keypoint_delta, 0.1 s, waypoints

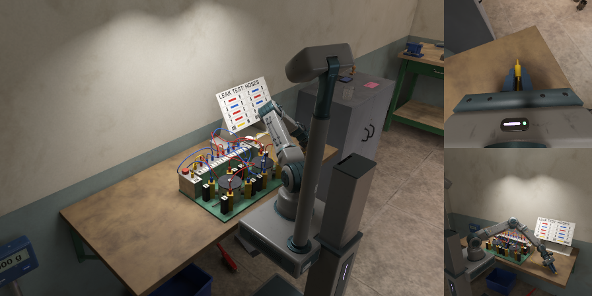R 552 1077 1792, 62 71 33, 47 0 -88, 12. Base. Camera 1094, 1 52 86, 100 -1 0

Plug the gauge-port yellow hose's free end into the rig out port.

R499491500507498490497498510 B500500500
